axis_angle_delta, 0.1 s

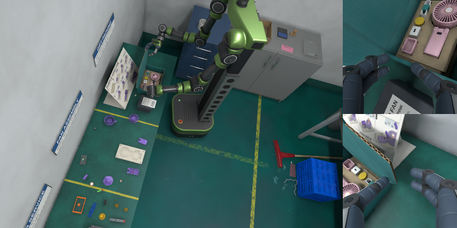R 554 -211 968, 68 36 -64, 47 -88 0, 36, tips 0 -27 145, 12 26 147, -12 26 147. L 555 137 926, 40 -56 -72, -90 -12 -41, 36, tips 0 27 145, 12 -26 147, -12 -26 147. Base. Camera 633 1208 2666, -14 -43 -89, -99 3 14

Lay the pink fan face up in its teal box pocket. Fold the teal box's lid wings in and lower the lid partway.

right position: 0.0 0.0 0.0; rotation: 0.94 0.30 -0.19 0.1; gripper: 3.6; thumb: 0.0 0.0 0.0; index: 0.0 0.0 0.0; middle: 0.0 0.0 0.0
left position: 3.3 3.5 1.1; rotation: -0.60 0.39 0.70 12.8; thumb: 0.0 0.0 0.0; index: 0.0 0.0 -0.1; middle: 0.0 0.0 0.0
